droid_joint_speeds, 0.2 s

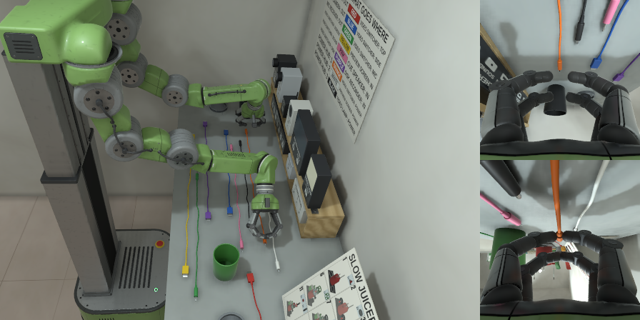R joints -11 14 41 20 -15 -109 54, 556 -304 47, -1 -79 -61, 100 -2 0, 6, tips 18 -11 131, 18 11 131, -18 5 132, -18 -5 132. L joints -3 5 46 50 19 -127 43, 555 276 93, 0 42 -91, -100 1 0, 19, tips 18 18 131, 18 -18 130, -18 -18 130, -18 18 130. Torso joints 809. Base. Camera 320 -1017 1070, 12 73 -68, 99 -8 9

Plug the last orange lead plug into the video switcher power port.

[0.00, 0.01, -0.01, 0.00, 0.00, 0.00, 0.00, 1.00, 0.000, 0.000, 0.000, 0.000, 0.000, 0.000, 0.000, 0.000, 0.000, 0.000, 0.000, 0.000, -0.02, 0.02, -0.07, 0.00, -0.14, 0.07, -0.02, 0.84, 0.000, 0.000, 0.000, 0.000, 0.000, 0.000, 0.000, 0.000, 0.000, 0.000, 0.000, 0.000, 0.000, 0.000, 0.000, 0.00]
